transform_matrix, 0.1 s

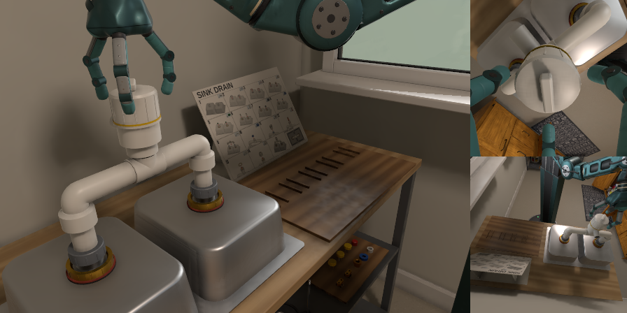R 138 601 398, 0 0 -100, -49 -87 1, 104, tips 0 -60 152, 52 30 152, -52 30 152. Base. Camera -461 506 553, 90 -10 -43, -13 -99 -4
matrix: 0.874 -0.486 -0.002 0.138 -0.486 -0.874 -0.004 0.601 0.000 0.005 -1.000 0.398; gripper: 0.104; thumb: 0.000 -0.060 0.152; index: 0.052 0.030 0.152; middle: -0.052 0.030 0.152
base: 0.000 0.000 0.000

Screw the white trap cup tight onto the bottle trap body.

matrix: 0.874 -0.486 -0.001 0.152 -0.486 -0.874 -0.002 0.602 0.000 0.002 -1.000 0.398; middle: -0.052 0.031 0.152
